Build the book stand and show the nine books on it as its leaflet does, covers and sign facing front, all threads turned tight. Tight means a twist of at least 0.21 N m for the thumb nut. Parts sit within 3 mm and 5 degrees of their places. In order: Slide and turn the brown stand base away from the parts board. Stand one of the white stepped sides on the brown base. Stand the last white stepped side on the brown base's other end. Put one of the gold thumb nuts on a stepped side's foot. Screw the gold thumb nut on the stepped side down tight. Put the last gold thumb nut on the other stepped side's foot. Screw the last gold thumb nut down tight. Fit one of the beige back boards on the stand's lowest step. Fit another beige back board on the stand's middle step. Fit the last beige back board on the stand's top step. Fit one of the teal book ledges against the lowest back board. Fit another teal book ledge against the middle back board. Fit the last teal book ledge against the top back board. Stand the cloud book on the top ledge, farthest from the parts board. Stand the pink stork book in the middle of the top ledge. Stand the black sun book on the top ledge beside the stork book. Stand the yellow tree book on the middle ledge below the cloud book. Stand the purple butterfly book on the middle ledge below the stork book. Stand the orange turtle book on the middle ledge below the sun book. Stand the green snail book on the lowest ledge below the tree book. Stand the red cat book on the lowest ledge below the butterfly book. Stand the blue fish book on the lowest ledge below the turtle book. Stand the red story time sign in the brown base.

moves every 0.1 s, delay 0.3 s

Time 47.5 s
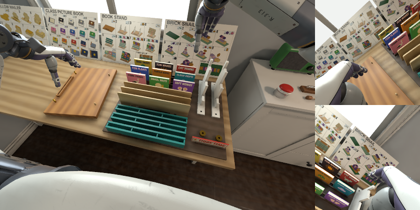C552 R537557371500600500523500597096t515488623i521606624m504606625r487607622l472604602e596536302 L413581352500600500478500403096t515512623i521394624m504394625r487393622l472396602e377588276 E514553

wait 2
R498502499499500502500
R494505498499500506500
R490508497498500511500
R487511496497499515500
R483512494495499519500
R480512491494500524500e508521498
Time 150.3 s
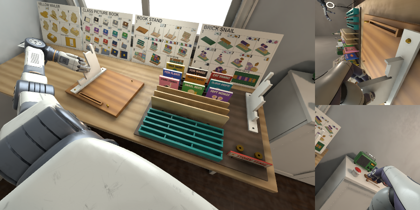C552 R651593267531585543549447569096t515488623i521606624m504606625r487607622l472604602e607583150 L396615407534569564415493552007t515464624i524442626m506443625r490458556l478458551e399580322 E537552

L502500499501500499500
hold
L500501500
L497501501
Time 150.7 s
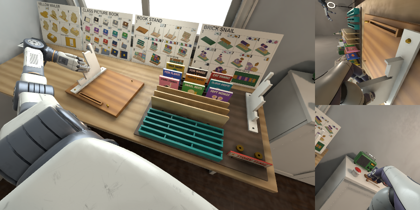C552 R651593267531585543549447569096t515488623i521606624m504606625r487607622l472604602e607583150 L396614407535567565415494552007t515464624i524442626m506443625r490458556l478458551e398580321 E537552

L496500502
L498500501
L500501500
L501503500
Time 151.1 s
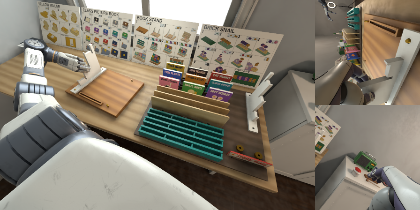C552 R651593267531585543549447569096t515488623i521606624m504606625r487607622l472604602e607583150 L396615407536567565415494552007t515464624i523442626m506443625r490458556l478458551e398580321 E537552

L501504499
L501504499
L500505499
L500500500
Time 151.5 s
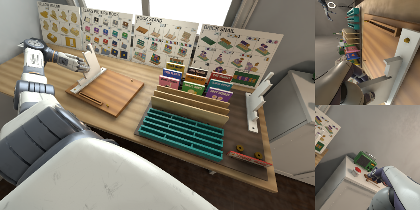C552 R651593267531585543549447569096t515488623i521606624m504606625r487607622l472604602e607583150 L396615407536567565415494552007t515465625i523442626m506443625r490458556l478458551e399580322 E537552

hold
hold
hold
hold
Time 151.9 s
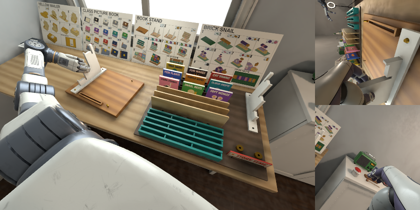C552 R651593267531585543549447569096t515488623i521606624m504606625r487607622l472604602e607583150 L396615407536567566415494552007t514465625i522442625m506444625r490458556l478458551e399581322 E537552

hold
L500499500501500499500
L499498499502500499500
L499497499502500499500
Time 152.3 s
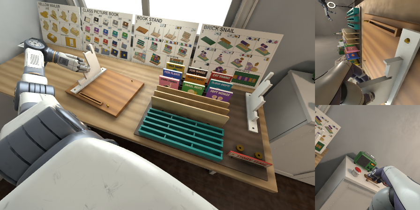C552 R651593267531585543549447569096t515488623i521606624m504606625r487607622l472604602e607583150 L396615407536567565415494552007t515465625i522442625m506444625r490458556l478458551e399580322 E537552

L499496499502500499500
L500496499
L500497499501500499500
hold
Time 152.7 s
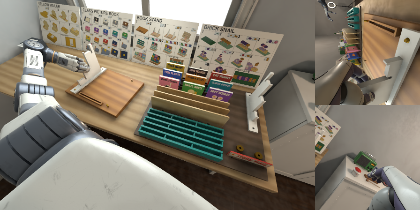C552 R651592267531585543549447569096t515488623i521606624m504606625r487607622l472604602e607583150 L396614407536565567415494552007t515465625i523442625m506443625r490458556l478458551e398581321 E537552

hold
hold
L500498499
L500496499500500499500t500480492m500507497
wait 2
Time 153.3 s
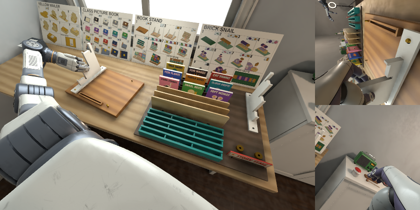C552 R651593267531585543549447569096t515488623i521606624m504606625r487607622l472604602e607583150 L396614406537564567415495552007t515465625i523442625m506443625r490458556l478458551e398582320 E537552

hold
L501499499
hold
L501499498
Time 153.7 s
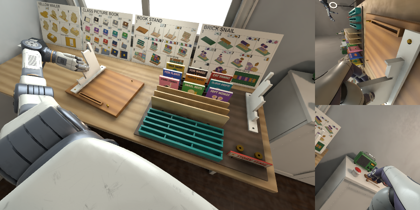C552 R651593267531585543549447569096t515488623i521606624m504606625r487607622l472604602e607583150 L396613406538564567415496552007t515464624i523442625m506443625r490458556l478458551e398581320 E537552

hold
hold
L500500500
hold
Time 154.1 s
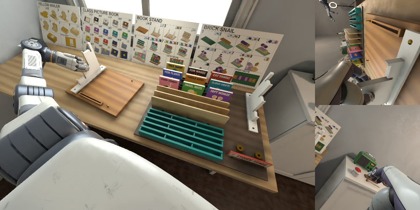C552 R651593267531585543549447569096t515488623i521606624m504606625r487607622l472604602e607583150 L396612406537564567415496552007t514464624i523443625m506443625r490458556l478458551e398582320 E537552

L500500500499500500500
L500500501498500499500
hold
L500500501499499499500
L500501500499499500500
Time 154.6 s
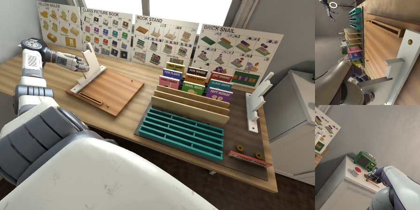C552 R651593267531585543549447569096t515488623i521606624m504606625r487607622l472604602e607583150 L396613406538564567415496552007t514464624i523443625m506443625r490458556l478458551e398582320 E537552

hold
hold
hold
L500499500500500499500
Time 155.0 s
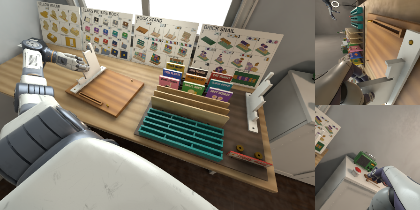C552 R651593267531585543549447569096t515488623i521606624m504606625r487607622l472604602e607583150 L396613406538565566414498551007t514464624i523443625m506443625r490458556l478458551e398581321 E537552

L500499500499499498500
hold
L501500499500499499500t502480492m500508496
hold
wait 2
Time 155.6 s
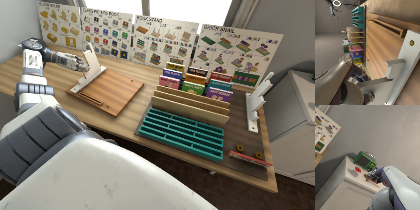C552 R651593267531585543549447569096t515488623i521606624m504606625r487607622l472604602e607583150 L396613406538565565414500550007t514464624i523443625m506443625r490458556l478458551e399581321 E537552

L499496500500500499500
L499493500
L499492500500500499500
L500493500
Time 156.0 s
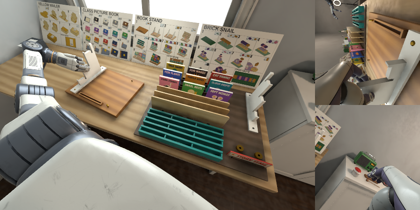C552 R651593267531585543549447569096t515488623i521606624m504606625r487607622l472604602e607583150 L397613406538565566413500550007t514464624i523443625m507443625r490458556l478458551e399582321 E537552

L500494500
L500494500
L500496500500500499500t503480493m499509496
hold
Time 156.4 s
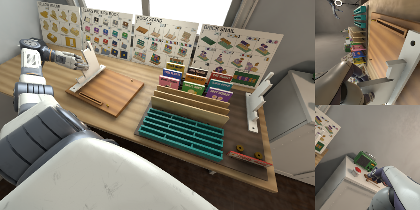C552 R651593267531585543549447569096t515488623i521606624m504606625r487607622l472604602e607583150 L396611406539565566413501550007t514464624i523443625m507443625r490458556l478458551e398581321 E537552

hold
hold
L499500500500500499500
L499501500500499498500
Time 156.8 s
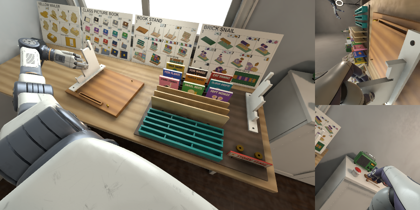C552 R651593267531585543549447569096t515488623i521606624m504606625r487607622l472604602e607583150 L396609406539564566413502550007t514465624i523443625m507443625r490458556l478458551e398580321 E537552

L499501501499499498500
L499501500499499498500
hold
hold
hold
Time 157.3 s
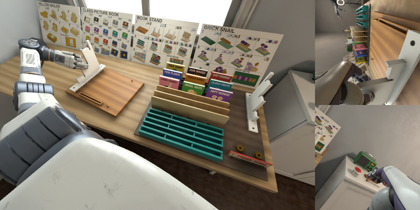C552 R651593267531585543549447569096t515488623i521606624m504606625r487607622l472604602e607583150 L396610406540564566413504549007t514465624i523443625m507443625r490458556l478458551e399580322 E537552

L500500500
L500502500t504480492
L500504500500500501500
L500505500
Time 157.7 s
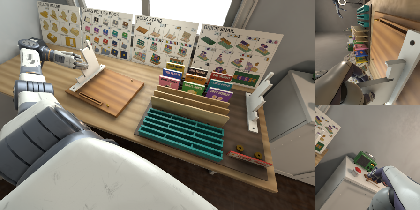C552 R651593267531585543549447569096t515488623i521606624m504606625r487607622l472604602e607583150 L396610406541564566413505549007t514465624i523443625m507443625r490458556l478458551e399579322 E537552

L500504500
L500505500
L500507500
L500500500
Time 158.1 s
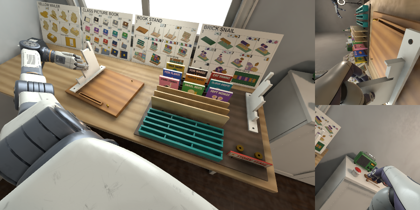C552 R651593267531585543549447569096t515488623i521606624m504606625r487607622l472604602e607583150 L396611406540564566413504549007t515465624i523443625m507443625r490458556l478458551e399580322 E537552

hold
L500500501500500500500
hold
hold
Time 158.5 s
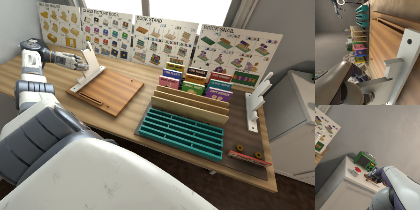C552 R651593267531585543549447569096t515488623i521606624m504606625r487607622l472604602e607583150 L396611407540564566413504549007t514465624i523443625m507443625r490458556l478458551e399580323 E537552

hold
L500499500501500500500
L500497500502501500500
L500496499
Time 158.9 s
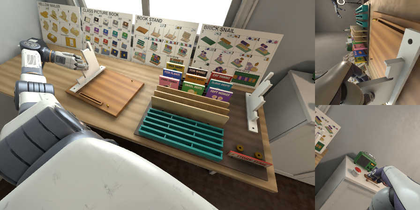C552 R651593267531585543549447569096t515488623i521606624m504606625r487607622l472604602e607583150 L396611406540564566413504549007t515465624i523443625m507443625r490458556l478458551e399580322 E537552

L500496499502501500500
hold
L500499500501501500500
L500499500
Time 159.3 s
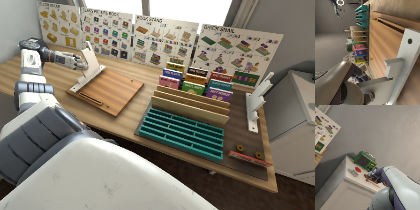C552 R651592267531585543549447569096t515488623i521606624m504606625r487607622l472604602e607583150 L396611406540563566413503549007t515465624i523443625m507443625r490458556l478458551e399580322 E537552

hold
hold
L500499500
L500498501500501500500
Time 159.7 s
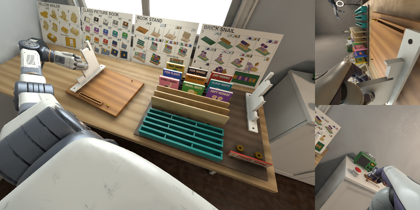C552 R651593267531585543549447569096t515488623i521606624m504606625r487607622l472604602e607583150 L396610406541562567414503550007t515465624i523443625m507443625r490458556l478458551e399580322 E537552

hold
hold
hold
L500500500499500501500
L499500500498500502500
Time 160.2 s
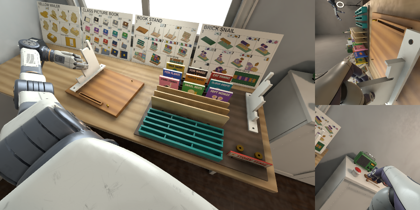C552 R651593267531585543549447569096t515488623i521606624m504606625r487607622l472604602e607583150 L396610406542562566414503551007t515465624i523443625m507443625r490458556l478458551e399579323 E537552

hold
L500499500
Lt504480493i499511495m499509495
hold
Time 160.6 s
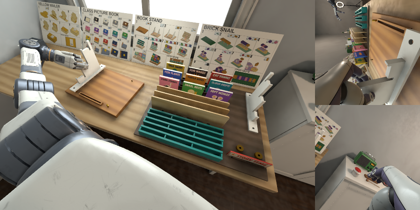C552 R651593267531585543549447569096t515488623i521606624m504606625r487607622l472604602e607583150 L396610406541564565414502551007t515465624i523443625m507443625r490458556l478458551e399578323 E537552

hold
L500501500
L500503500
L500505500
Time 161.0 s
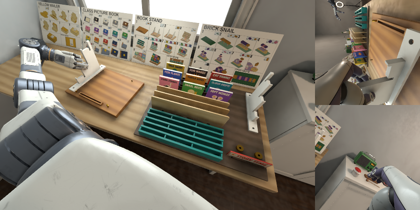C552 R651593267531585543549447569096t515488623i521606624m504606625r487607622l472604602e607583150 L396610406540564565414502551007t516465624i524443625m507443625r490458556l478458551e399578323 E537552

L500505500
L500504499
L500504499
L500503500
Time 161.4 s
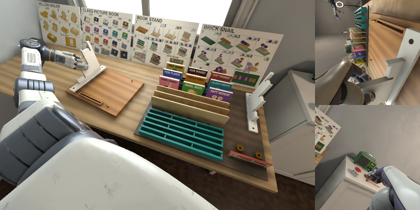C552 R651593267531585543549447569096t515488623i521606624m504606625r487607622l472604602e607583150 L396611407540564565414502551007t516465624i524443625m507443625r490458556l478458551e399578323 E537552

hold
hold
L501501500
L501500499501499501500
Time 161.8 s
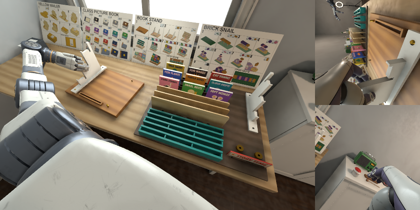C552 R651593267531585543549447569096t515488623i521606624m504606625r487607622l472604602e607583150 L396613406541564565414502551007t516465624i524443625m507444624r490458556l478458551e399579324 E537552

hold
L500500499502499501500
L500499499
hold
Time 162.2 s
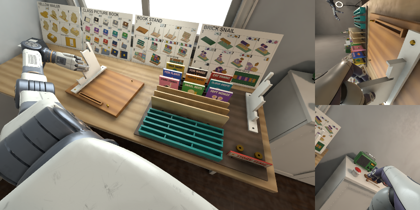C552 R651593267531585543549447569096t515488623i521606624m504606625r487607622l472604602e607583150 L396613406540564566414502551007t516465624i524443625m507444624r490458556l478458551e399580323 E537552

hold
hold
hold
L500498500500499501500m499508497
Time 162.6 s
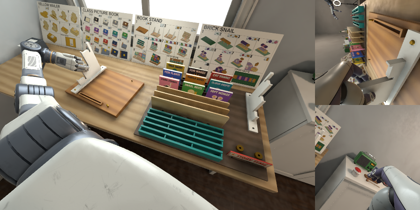C552 R651593267531585543549447569096t515488623i521606624m504606625r487607622l472604602e607583150 L396612406539563567413500550007t516465624i524443625m507444624r490458556l478458551e398582321 E537552

L499497500500498501500
hold
L500499500501499500500
hold
hold
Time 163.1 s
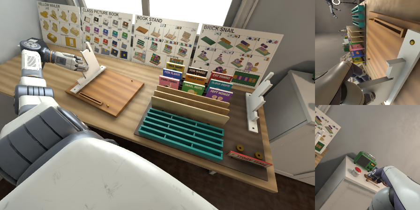C552 R651593267531585543549447569096t515488623i521606624m504606625r487607622l472604602e607583150 L396612406537564568413499549007t516465624i524443625m506443625r490458556l478458551e398582320 E537552

L500499499
hold
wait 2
L499500499501500500500
L499500498502501500500
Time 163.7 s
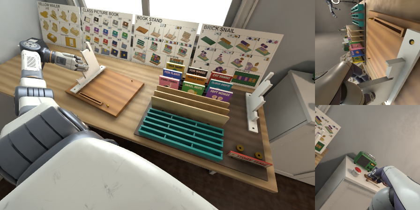C552 R651593267531585543549447569096t515488623i521606624m504606625r487607622l472604602e607583150 L396612406537563568412499548007t516465624i524443625m506443625r490458556l478458551e398583319 E537552

hold
L500499499501500500500
hold
Lt502479492
hold
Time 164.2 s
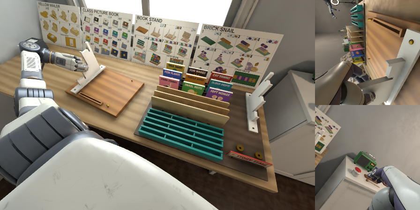C552 R651593267531585543549447569096t515488623i521606624m504606625r487607622l472604602e607583150 L396612406537562569413498549007t516465624i524443625m506444625r490458556l478458551e398584319 E537552

hold
L500499500
L501499501500501500500
hold
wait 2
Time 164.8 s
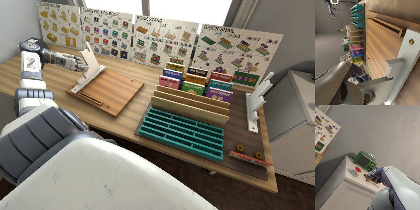C552 R651593267531585543549447569096t515488623i521606624m504606625r487607622l472604602e607583150 L396612406537562569413498548007t516465624i524443625m506444625r490458556l478458551e398584318 E537552

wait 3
L501501500
L500502500
L500503500
L500503500
L500504500
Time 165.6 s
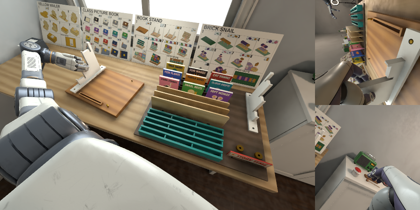C552 R651593267531585543549447569096t515488623i521606624m504606625r487607622l472604602e607583150 L396612406537562569413498549007t516465624i524443625m506443625r490458556l478458551e398583319 E537552

L500504499
L500503499
L500502499
L500499500
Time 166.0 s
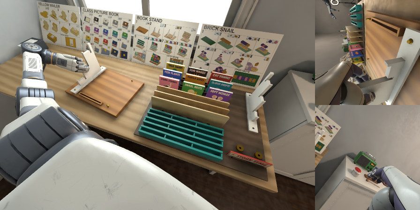C552 R651593267531585543549447569096t515488623i521606624m504606625r487607622l472604602e607583150 L396614406538562569413498549007t516465624i524443625m506443625r490458556l478458551e398584319 E537552

L499499500
hold
hold
hold
hold
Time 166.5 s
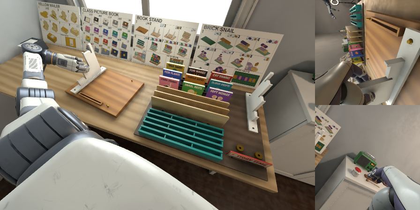C552 R651593267531585543549447569096t515488623i521606624m504606625r487607622l472604602e607583150 L396614406537562569413498549007t515465624i524443625m506443625r490458556l478458551e398584319 E537552

hold
L500499499
L501499500
hold
L501499500
L502500499
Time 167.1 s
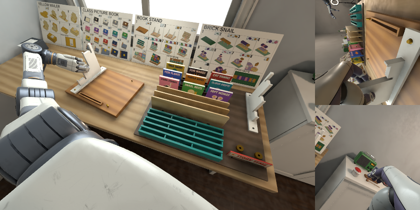C552 R651593267531585543549447569096t515488623i521606624m504606625r487607622l472604602e607583150 L396614406537562569413498549007t515465624i524443625m506443625r490458556l478458551e398584319 E537552

hold
L502500499
L501500500
hold
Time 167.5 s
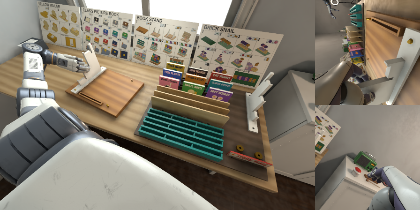C552 R651593267531585543549447569096t515488623i521606624m504606625r487607622l472604602e607583150 L397614406537562569413498549007t515465624i524443625m506443625r490458556l478458551e399584319 E537552

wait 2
L500500500
L499502500t504479492i498510496m499509495
L499503500
L499504500
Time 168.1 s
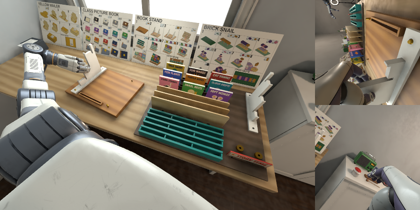C552 R651593267531585543549447569096t515488623i521606624m504606625r487607622l472604602e607583150 L397614406537562569413498549007t515465624i524443625m506443625r490458556l478458551e399585319 E537552

L499503500
L499503500
L500502500
hold
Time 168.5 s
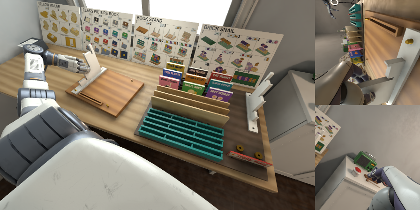C552 R651593267531585543549447569096t515488623i521606624m504606625r487607622l472604602e607583150 L397615406537562569413498549007t516465624i524443625m506443625r490458556l478458551e399585319 E537552

hold
L500500500
hold
hold
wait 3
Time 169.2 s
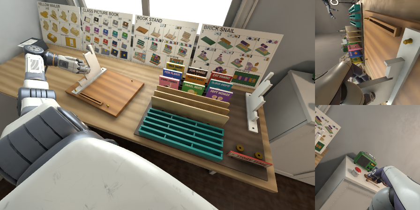C552 R651593267531585543549447569096t515488623i521606624m504606625r487607622l472604602e607583150 L396616406537562569413498549007t516465624i524443625m506443625r490458556l478458551e399585319 E537552

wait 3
Lt502486495i498506498m500505498
L500501500t500497499i500502499m500501499
Lt500502500i500499500m500499500
Lt500503500i500496500m500496500
Lt500506500i500493500m500493500r500500501l500500501
L500501500t500508499i500491500m500491500r500500503
Lt500505500r500501503l501502505
Lt500502500r500502507l500501503
Ll500501502
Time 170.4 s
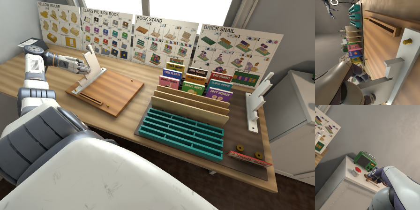C552 R651593267531585543549447569096t515488623i521606624m504606625r487607622l472604602e607583150 L396616406537562569413498549016t515469625i524439625m506439625r490458556l478458551e399585319 E537552

Lt500499500r500500504l501502503
Lr500500502l501501504
Lr500500502l501501503
hold
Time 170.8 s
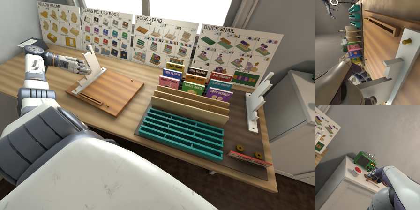C552 R651593267531585543549447569096t515488623i521606624m504606625r487607622l472604602e607583150 L396616406537562569413498549027t515474624i524432625m506433625r490460563l478460555e399585319 E537552

Ll500500501
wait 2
L500489500
L500477500t500501500m500499500
L501466500
